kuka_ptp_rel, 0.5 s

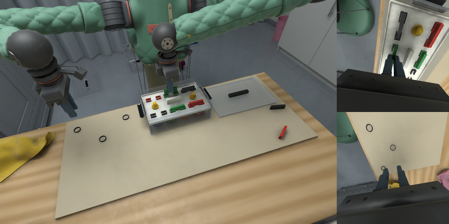R joints 120 65 -108 114 -76 94 -48, 671 -381 182, 0 0 -100, 100 9 0, 24. L joints 111 26 -101 122 105 -79 8, 567 -49 107, 0 0 -100, 100 9 0, 7. Torso joints 445. Camera 1120 -127 587, -66 7 -74, 19 98 -8

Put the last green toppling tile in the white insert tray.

L: PTP_REL {A1 -0.21, A2 -0.02, A3 -0.15, A4 -0.01, A5 -0.28, A6 0.13, A7 0.02}
L: GRIP(0.0)
